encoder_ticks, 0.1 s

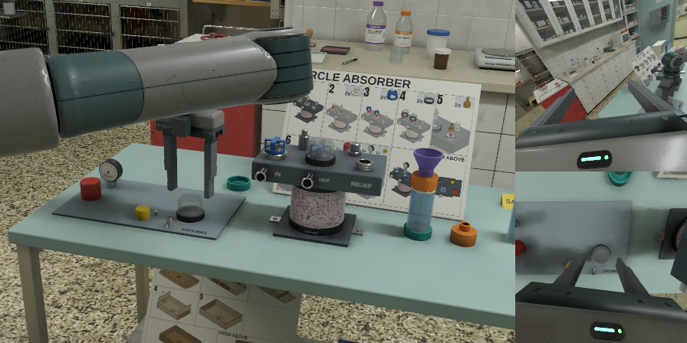R joints 95 42 -103 99 -88 80 57, 623 -242 72, 0 0 -100, 0 -100 0, 74. L joints 57 35 -10 138 -125 89 19, 601 183 443, 83 -52 -20, -55 -82 -17, 128. Torso joints 675. Base. Camera -390 -825 575, 85 37 -37, 41 -91 3
3129,2523,873,3176,1047,2954,2694,74,2692,2450,1936,3621,631,3056,2269,128,675,0,0,2048

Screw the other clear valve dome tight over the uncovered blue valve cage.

3113,2521,868,3172,1033,2941,2694,74,2692,2450,1936,3620,631,3056,2269,128,675,0,0,2048
